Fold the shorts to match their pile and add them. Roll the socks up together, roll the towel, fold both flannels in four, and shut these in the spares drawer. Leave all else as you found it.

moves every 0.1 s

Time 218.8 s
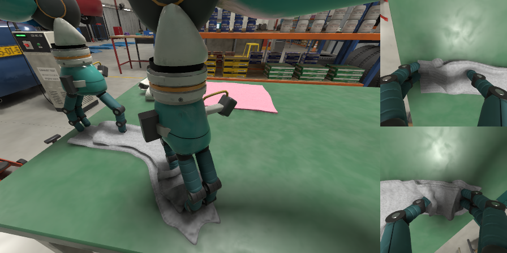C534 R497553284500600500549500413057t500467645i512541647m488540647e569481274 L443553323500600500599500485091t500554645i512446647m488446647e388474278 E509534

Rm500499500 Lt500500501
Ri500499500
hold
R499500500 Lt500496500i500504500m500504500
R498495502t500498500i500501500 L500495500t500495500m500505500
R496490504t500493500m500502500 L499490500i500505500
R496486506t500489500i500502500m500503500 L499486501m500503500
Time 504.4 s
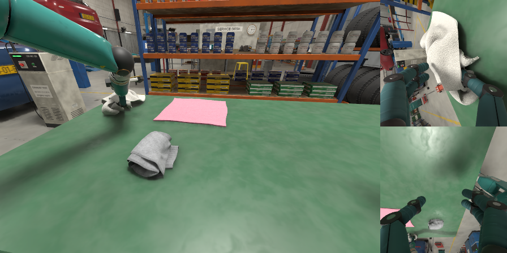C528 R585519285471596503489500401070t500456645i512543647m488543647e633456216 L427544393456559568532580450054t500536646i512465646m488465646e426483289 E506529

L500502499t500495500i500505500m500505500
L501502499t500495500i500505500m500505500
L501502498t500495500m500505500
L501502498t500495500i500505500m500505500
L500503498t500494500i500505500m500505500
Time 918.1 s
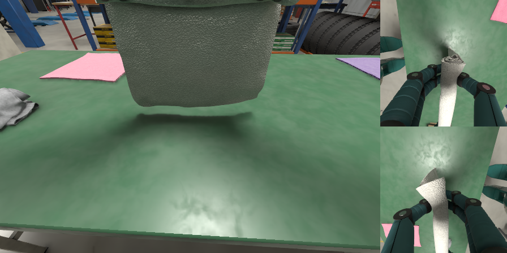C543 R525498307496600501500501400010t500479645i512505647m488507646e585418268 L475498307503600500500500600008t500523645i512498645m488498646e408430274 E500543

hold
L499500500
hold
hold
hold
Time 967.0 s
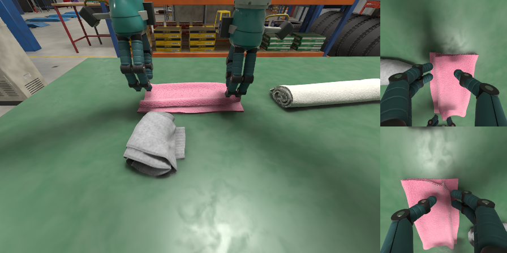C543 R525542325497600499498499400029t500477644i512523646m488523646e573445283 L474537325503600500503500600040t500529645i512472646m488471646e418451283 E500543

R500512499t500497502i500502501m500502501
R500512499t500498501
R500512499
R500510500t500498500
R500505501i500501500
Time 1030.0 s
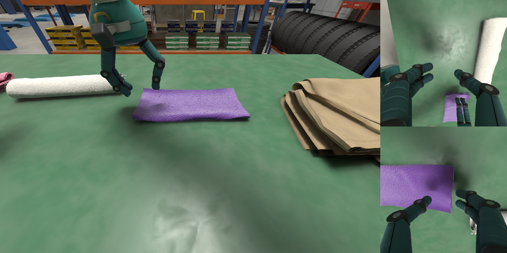C543 R471539322508600505401509494047t500468646i512531647m488531647e520452276 L414515297503600502495498600040t500530646i512472647m488472646e369437238 E500543

hold
hold
hold
R501504501
R501509501
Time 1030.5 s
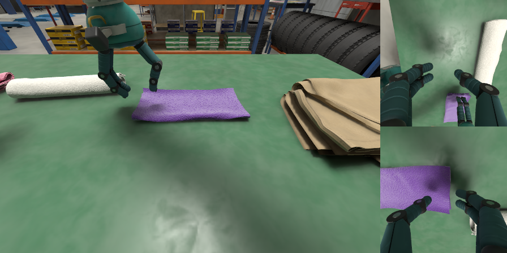C543 R471540322508600505400508496047t500468646i512531647m488531647e519453276 L413515297503600502495498600040t500530646i512472647m488472646e369437237 E500543

R501512501
R501512501
R501512500500501500500
R501513500
R501512500
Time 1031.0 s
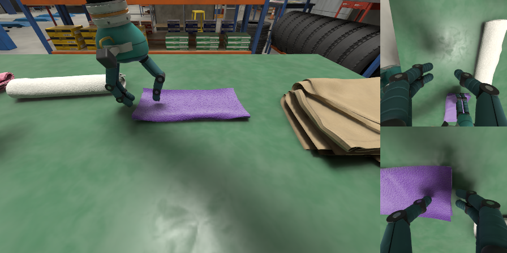C543 R472547322508600505400509497047t500468646i512531647m488531647e519459276 L413515297503600502495498600040t500530646i512472647m488472646e369437237 E500543

R501510500
R501505501
hold
hold
R501501500500500499500t500504500i500496500m500496500
R503501500t500505500i500495500m500495500
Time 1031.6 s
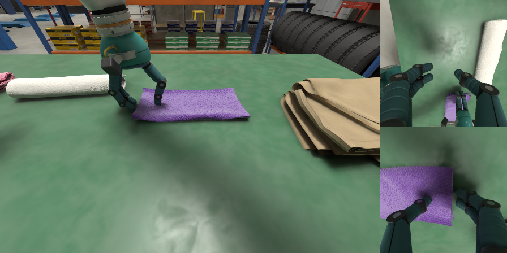C543 R472550323509600505400509497046t500468646i512531646m488531647e519461276 L413515297503600502495498600040t500530646i512472647m488472646e369437237 E500543

R504501500500500498500t500505500m500495500
R504501501t500505500i500495500m500495500
R503501500501500498500t500505500i500496500m500495500
R503501500t500505500i500496500m500495500
R503501500500500498500t500505500i500496500m500495500
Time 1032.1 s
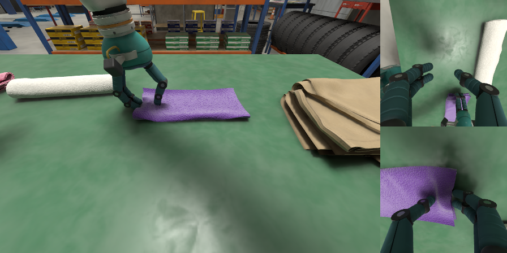C543 R474550323511599506401511497031t500476646i512525646m488523647e519460276 L413515297503600502495498600040t500530646i512472647m488472646e369437237 E500543

R504501500500500497500t500505500i500496501m500495500
R503501500500500497500t500505500i500496501m500495500
R503501500500500497500t500505500i500496501m500495500
R503501500500500496500t500505500i500495500m500495500
R503501500500500496500t500506500i500495500m500495500
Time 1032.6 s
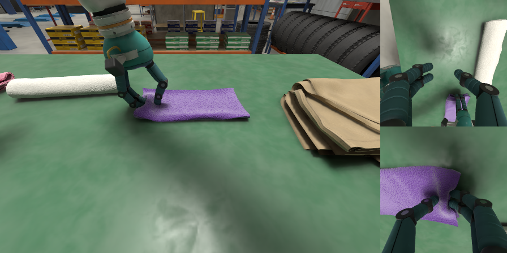C543 R475549323517598505401517498018t500483646i512519647m488517647e517462275 L413515297503600502495498600040t500530646i512472647m488472646e369437237 E500543

R503501500500500496500t500505500i500495500m500495500
Rt500506500i500495500m500494500
R501501500t500506500i500495500m500494500
R502501500500500502500t500506500i500495500m500494500
R502500500500500504500t500502499i500494500m500493499
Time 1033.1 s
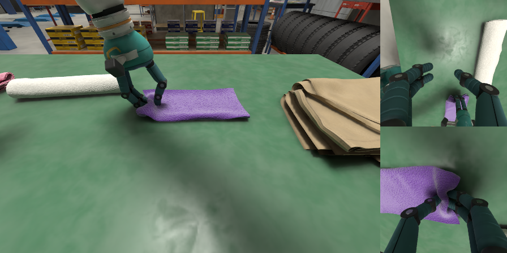C543 R477549323519598505402519498008t500488647i512514647m488512648e516462275 L413515297503600502495498600040t500530646i512472647m488472646e369437237 E500543

R501500500500500505500i500493500m500492499
Ri500492499m500491499
Ri500492499m500492499
Ri500491499m500491499
Ri500491498m500492498
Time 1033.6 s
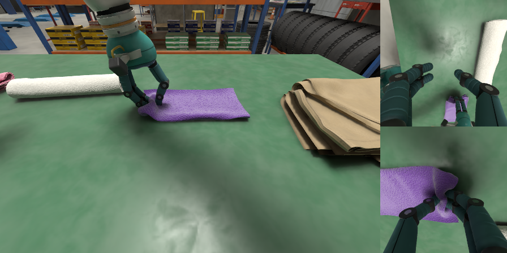C543 R477549323515599505401515498007t500485647i512510649m488507649e519459276 L413515297503600502495498600040t500530646i512472647m488472646e369437237 E500543

Ri500495498m500495498
Rt500515494i500489494m500488494
R502498501500500502500t500523489i500483491m500482490
R505493501500500505500t500528485i500479489m500478488
R508489500500500508500
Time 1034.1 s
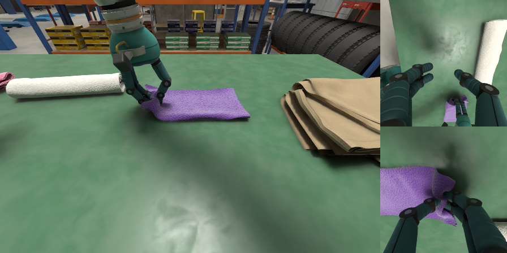C543 R478547323510599506401510498000t500487646i512505646m488503647e522456278 L413515297503600502495498600040t500530646i512472647m488472646e369437237 E500543

R509487500500500510500t500526487
R509487500500500509500
R511486500500500507500
R512486500499500506500t500525487
R513486501499500505500
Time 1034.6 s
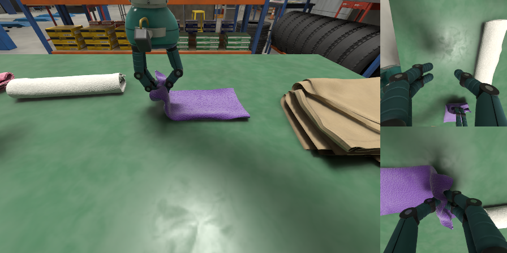C543 R483540323495600506400495497000t500487646i512505646m488504647e537444281 L413515297503600502495498600040t500530646i512472647m488472646e369437237 E500543

R514486501499500504500
R515487501500500504500
R515488501500500505500
R516488501499500505500
R516488500499500505500
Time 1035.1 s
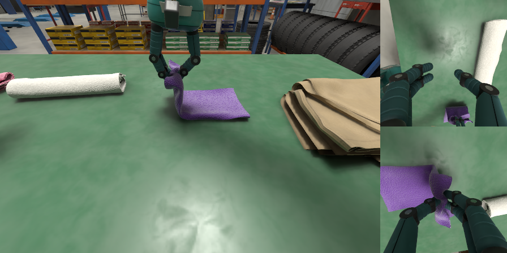C543 R492532323486599506401486497000t500487646i512505647m488504647e549437282 L413515297503600502495498600040t500530646i512472647m488472646e369437237 E500543

R515489501500500505500
R514490501500500505500
R514491500499500505500
R513493500499500504500
R512494500499500504500
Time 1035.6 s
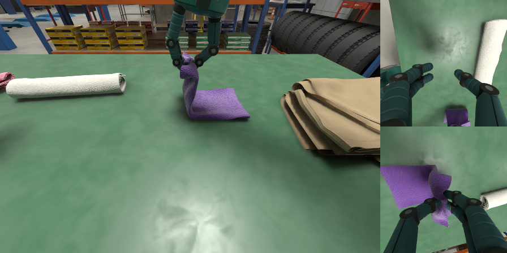C543 R499527323477597505403477497000t500487646i512505647m488504647e562434281 L413515297503600502495498600040t500530646i512472647m488472646e369437237 E500543

R509495500500500503500
hold
hold
hold
hold
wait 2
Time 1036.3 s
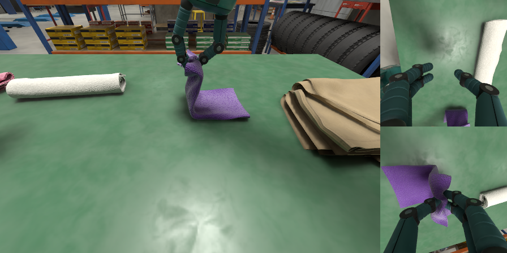C543 R501526323475597506403475497000t500488646i512505647m488504647e566433280 L413515297503600502495498600040t500530646i512472647m488472646e369437237 E500543

R508503501500500503500
R515505501500500506500
R519507501499500508500
R519509501499500509500
R520511500500500510500
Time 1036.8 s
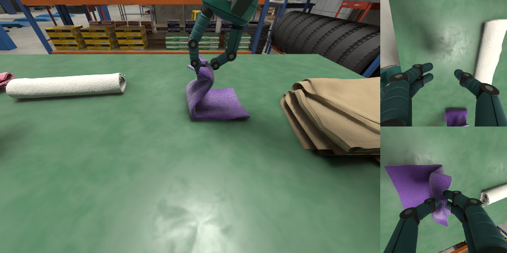C543 R508529324465593505406465497000t500488646i512506647m488504647e577438280 L413515297503600502495498600040t500530646i512472647m488472646e369437237 E500543

R519512500500500510500
R518513500499500509500
R518515501499500509500
R516516501500500509500
R514517500500501508500
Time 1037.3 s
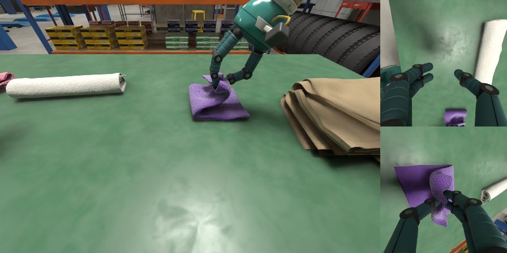C543 R518537324449586505414449498000t500488645i512506647m488504648e593450276 L413515297503600502495498600040t500530646i512472647m488472646e369437237 E500543

R511516501500500507500
R509514501499500506500
R505508500
R502502500500500501500
hold
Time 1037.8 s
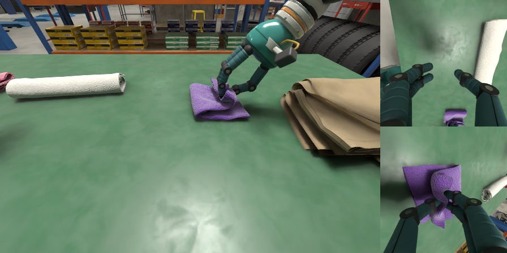C543 R521542324442581504419442498000t500488645i512506647m488504648e599458274 L413515297503600502495498600040t500530646i512472647m488472646e369437237 E500543

hold
hold
hold
R499501500500500497500t500520490i500485492m500483491
R499502500501500494500t500506496i500499497m500499496
R499500500501500495500t500489500i500516500m500516499
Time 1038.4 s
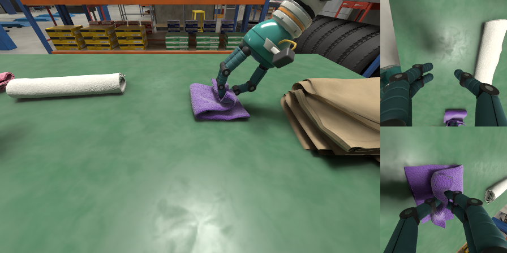C543 R521543324446584505416446498002t500488645i512508647m488506647e597456275 L413515297503600502495498600040t500530646i512472647m488472646e369437237 E500543

R498499500500500497500t500482500i500522500m500521499
R497499500500500494500t500480501i500522500m500523500
R496500499500500490500t500488500i500513500
R495500500500500489500t500496500i500505500m500507500
R497501500500500488500
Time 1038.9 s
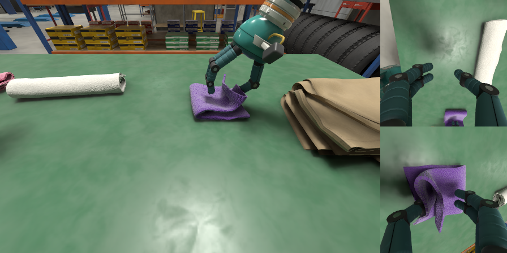C543 R520543324460591505409460498043t500469645i512529647m488529646e589449278 L413515297503600502495498600040t500530646i512472647m488472646e369437237 E500543

R498501500501500488500t500501500i500499500
R498501500501500488500
R501502500500500486500
R505502501501500484500
R510502501501500487500
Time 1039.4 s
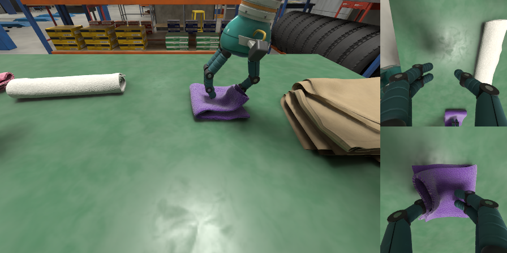C543 R521544324484599506401484497042t500470645i512529647m488529646e574440281 L413515297503600502495498600040t500530646i512472647m488472646e369437237 E500543

R514501500500500492500
R518501500500500496500
R519501501500500498500
R517502501500500497500
R516503500500500495500
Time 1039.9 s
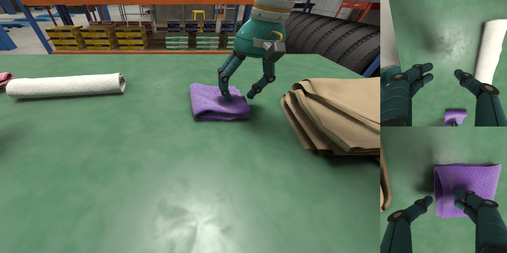C543 R531545324492600506400492498042t500470645i512529647m488529646e574438281 L413515297503600502495498600040t500530646i512472647m488472646e369437237 E500543

R513502501500500494500
R511501501500500493500
R508500500501500493500
R505498500501500494500
R503491500500500495500
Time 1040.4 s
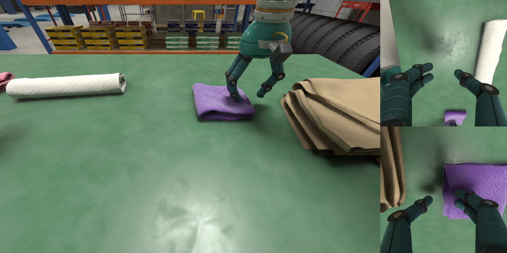C543 R536545324504600506400504498042t500470645i512529647m488529646e571436281 L413515297503600502495498600040t500530646i512472647m488472646e369437237 E500543

R500483500500500496500
R495477500
R490473500500500501500
R485474500500500503500
R482479499499500504500
